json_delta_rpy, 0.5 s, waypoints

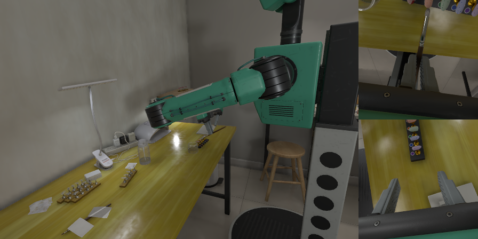R 487 -139 837, -4 64 -77, 100 7 0, 60. L 408 9 844, -35 -2 -94, 7 -100 -1, 8. Base. Camera -62 921 1234, 57 -77 -29, -81 -58 -7

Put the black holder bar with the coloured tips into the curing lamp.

{"right": {"position": {"x": 0.2, "y": 0.4, "z": 0.0}, "rotation": {"roll": -0.1, "pitch": -0.1, "yaw": -0.5}}, "left": {"position": {"x": 8.2, "y": 22.2, "z": -3.2}, "rotation": {"roll": 0.1, "pitch": 1.3, "yaw": 0.0}, "grip": 0.06}, "base": {"forward": -0.1, "left": -0.2, "turn_left": 0.0}}
